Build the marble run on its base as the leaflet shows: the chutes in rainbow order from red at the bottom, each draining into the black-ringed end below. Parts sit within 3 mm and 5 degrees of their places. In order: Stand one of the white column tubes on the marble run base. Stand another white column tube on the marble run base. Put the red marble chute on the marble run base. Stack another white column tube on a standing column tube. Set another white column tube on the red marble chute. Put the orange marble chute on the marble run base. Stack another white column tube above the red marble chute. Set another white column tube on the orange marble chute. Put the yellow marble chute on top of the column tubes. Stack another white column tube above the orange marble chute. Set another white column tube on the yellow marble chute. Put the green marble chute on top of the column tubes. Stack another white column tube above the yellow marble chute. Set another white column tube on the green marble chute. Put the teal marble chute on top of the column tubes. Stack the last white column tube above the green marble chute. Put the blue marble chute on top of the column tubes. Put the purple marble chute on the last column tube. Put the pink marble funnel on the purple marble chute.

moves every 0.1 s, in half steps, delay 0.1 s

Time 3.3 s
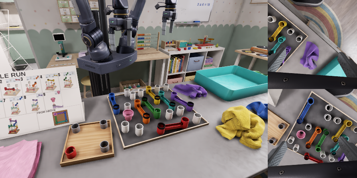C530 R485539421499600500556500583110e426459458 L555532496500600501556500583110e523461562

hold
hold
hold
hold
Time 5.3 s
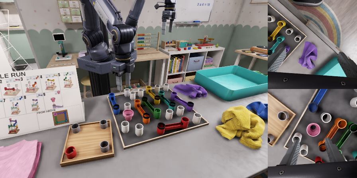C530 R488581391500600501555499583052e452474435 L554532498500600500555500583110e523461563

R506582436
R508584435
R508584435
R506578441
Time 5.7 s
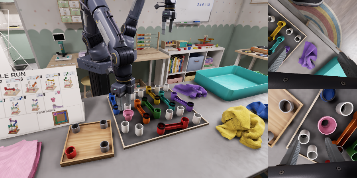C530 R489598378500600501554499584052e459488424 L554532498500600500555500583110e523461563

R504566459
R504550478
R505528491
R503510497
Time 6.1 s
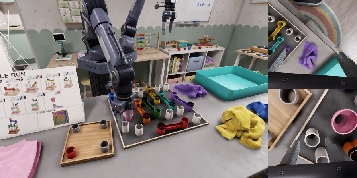C530 R489611371500600501554499584052e463501416 L554532498500600500555500583110e523461563

hold
hold
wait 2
R506504496
R506504494
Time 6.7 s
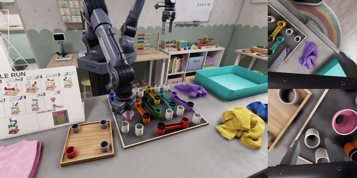C530 R489611371500600500554500584052e463502416 L554532498500600500555500583110e523461563

R506504496
hold
hold
hold
R503520497
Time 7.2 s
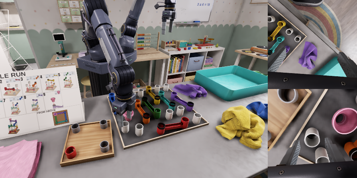C530 R490612370500600500554500584052e463502416 L554532498500600500555500583110e523461563

R504538495
R504544495
R503538497
R503526497
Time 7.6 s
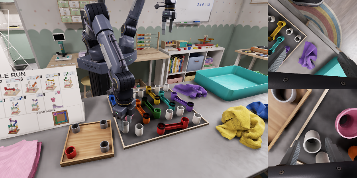C530 R490619370500600500554500584052e464507414 L554532498500600500555500583110e523461563

R503514497
R503506497
R503504497499500502500
R503504497499500502478
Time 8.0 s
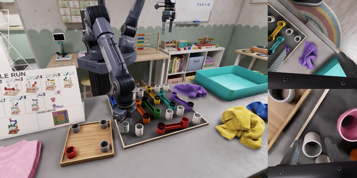C530 R490621370500600500554500584052e465509414 L554532498500600500555500583110e523461563

hold
hold
hold
hold
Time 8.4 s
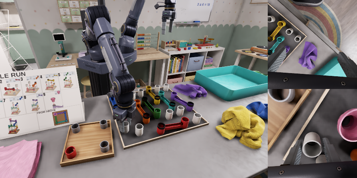C530 R490621370500600500554500584036e465509414 L554532498500600500555500583110e523461563

hold
hold
R503502497500500500495
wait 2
R503480497
R501454498
R494432500
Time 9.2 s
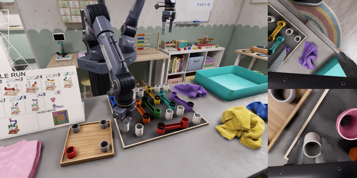C530 R490618370500600500554500584034e465508414 L554532498500600500555500583110e523461563

R480424501500502500500
R450444508502506501500
R421476512502508501500
R410498514500508500500
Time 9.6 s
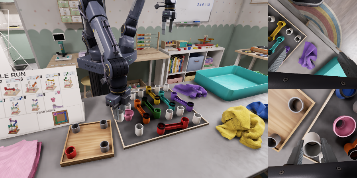C530 R481604372500600500557500582034e459495418 L554532498500600500555500583110e523461563

R412504515500510500500
R436512513
R464518506501504503500
R485516501
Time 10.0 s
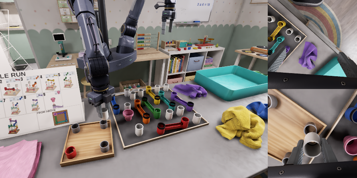C530 R464605375501600500561500579034e449490419 L554532498500600500555500583110e523461563

hold
hold
hold
R503516499
R501530498
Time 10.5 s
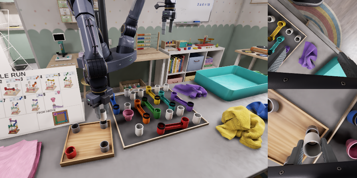C530 R463607375500600500562500579034e448490419 L554532498500600500555500583110e523461562

R501530498
R503522499
R503518499
R503514499
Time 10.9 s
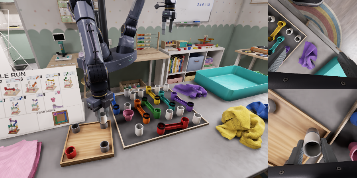C530 R463612375500600500562500579034e449494417 L554532498500600500555500583110e523461562

R503510499
R503506499500500500500
hold
hold
R503504499500500500514
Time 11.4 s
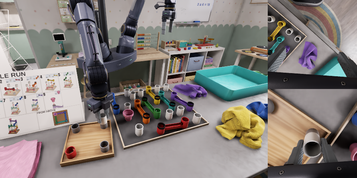C530 R463613375500600500562500579034e449495416 L554532498500600500555500583110e523461563

hold
hold
hold
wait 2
R501488496
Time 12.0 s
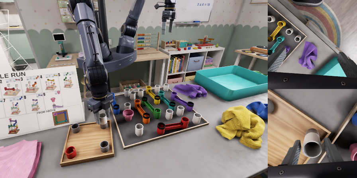C530 R463614375500600500562500579048e449495416 L554532498500600500555500583110e523461562

R503462497
R514438497
R535426491500498500500
R561448484500496500504
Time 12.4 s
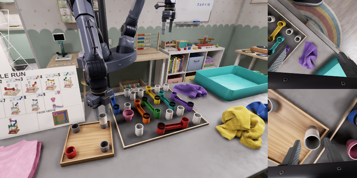C530 R464606375500600500562500579048e448490419 L554532498500600500555500583110e523461563

R590488479500496500500 L505502498
R604522476500494500500
R609532473500494500500
R608530473500494500500
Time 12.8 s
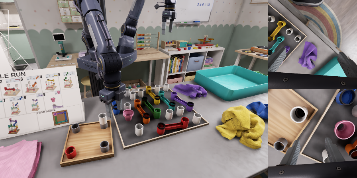C530 R481601372500600500559500581052e456492419 L554532498500600500555500583110e523461562

R609530473500494500500
R589532477500494500500
R559538483
R532534488
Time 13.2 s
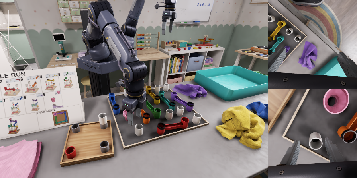C530 R502607367500600501555500584052e469507417 L554532498500600500555500583110e523461563

hold
hold
R504502495
hold
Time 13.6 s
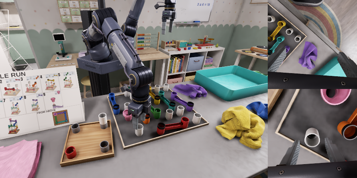C530 R506611366500600500555500584052e472511416 L554532498500600500555500583110e523461563

R504514495
R505530493
R505542493
R504544495
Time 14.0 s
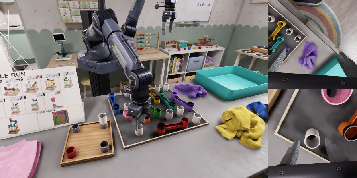C530 R506614366500600500555500584052e472513415 L554532498500600500555500583110e523461563

R504534495
R504522495
R504510495
hold
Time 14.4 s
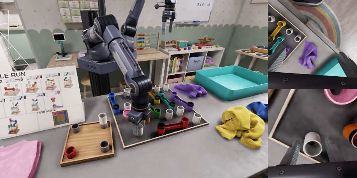C530 R506620366500600500555500584052e473518414 L554532498500600500555500583110e523461563

hold
R504504495499500502478
hold
R506504496
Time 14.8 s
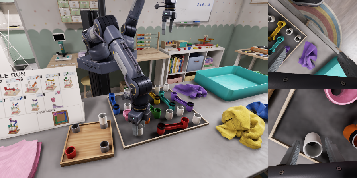C530 R506621366500600500554500584052e473518414 L554532498500600500555500583110e523461563

hold
hold
hold
hold
R504504495500500500495
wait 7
R504506495
hold
hold
R504480495
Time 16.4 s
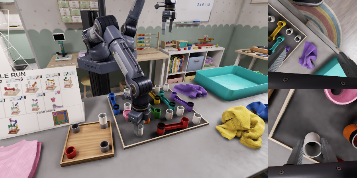C530 R506621366500600500555500584035e473518414 L554532498500600500555500583110e523461563

R504450495
R504418495
R503402499
R497396497500496500500
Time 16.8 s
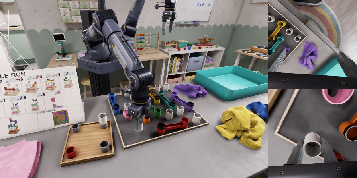C530 R506607366500600499554500584035e471507417 L554532498500600500555500583110e523461563

R486402497502494501500
R451436500502494501500
R417468500500494500500
R398498500500494500500
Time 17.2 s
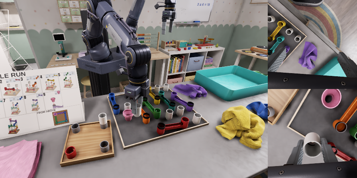C530 R500590366500600500552500586035e465497420 L554532498500600500555500583110e523461563

R394514500502494501500
R396524501501494503500
R397528502499494502500
R397530502500494500500
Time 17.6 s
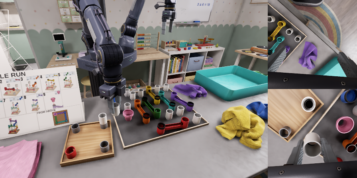C530 R477592367500600500548500588035e452490420 L554532498500600500555500583110e523461562

R396530501500494500500
R396530501500494500500
R399528502500494500500
R399528502499494502500
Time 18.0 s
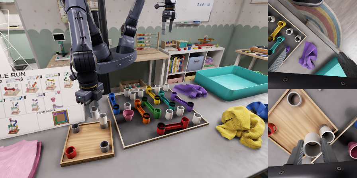C530 R454598368501600500543500590035e440488419 L554532498500600500555500583110e523461562

R403530504499494502500
R427532502
R458530500500498500500
R483520500
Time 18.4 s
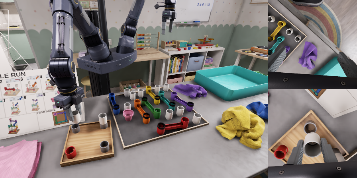C530 R433604368501600500540500592035e431490418 L554532498500600500555500583110e523461562

hold
hold
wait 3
R503500499
hold
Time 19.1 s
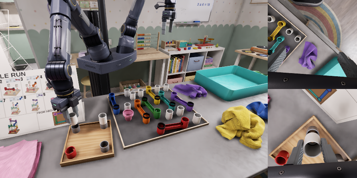C530 R431607368500600500539500592035e429491417 L554532498500600500555500583110e523461562

hold
hold
R504516499
R504530499
